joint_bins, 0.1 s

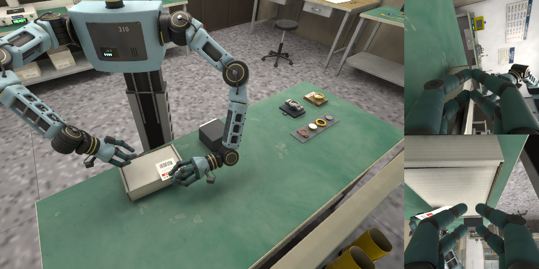R joints 92 19 -126 83 -29 43 -4, 413 38 127, -32 59 -74, -88 -48 0, 11, tips 19 -14 131, 19 13 131, -19 14 131, -19 -14 131. L joints 57 53 -114 66 -148 -63 20, 489 212 95, 39 -92 -8, -13 -14 98, 0, tips 19 6 131, 19 -6 131, -19 -9 131, -19 5 131. Torso joints 782. Base. Camera 931 320 752, -71 -1 -70, 0 100 -1

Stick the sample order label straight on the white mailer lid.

128 128 128 128 128 128 128 26 128 128 128 128 128 128 128 128 128 128 128 128 131 135 129 139 126 133 120 0 128 128 128 128 128 128 128 128 128 128 128 128 128 128 128 128
